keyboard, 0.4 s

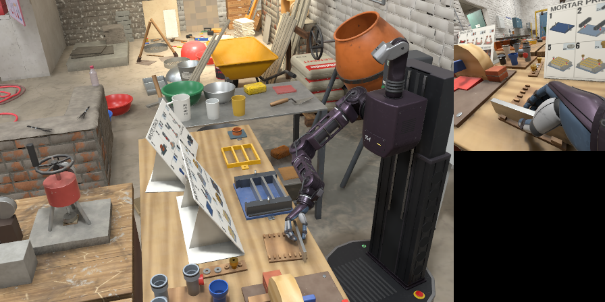R 192 993 1167, 13 69 -71, -98 0 -18, 17, tips 13 24 104, 17 54 105, 3 54 105, -10 55 102, -23 56 92. Base. Camera 1031, -3 48 88, 100 6 0

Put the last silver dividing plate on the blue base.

> x9 thumb 0 4 0 index -1 -5 0 middle 0 -5 0 ring 0 -5 0 little 0 -6 0
